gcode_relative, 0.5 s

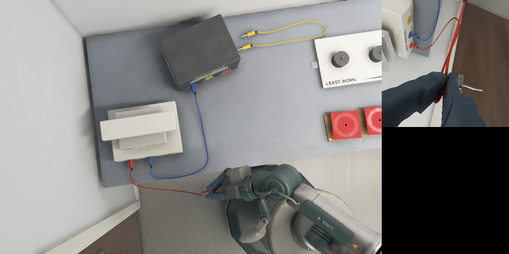R 255 357 1169, -1 70 -71, -100 -1 1, 2. Base. Camera 335 393 2311, 11 -2 -99, -21 -98 -1

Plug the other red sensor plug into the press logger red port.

G91 G1 X71.4 Y-49.7 Z38.1 A1.2 B0.3 C-3.7 S0.0
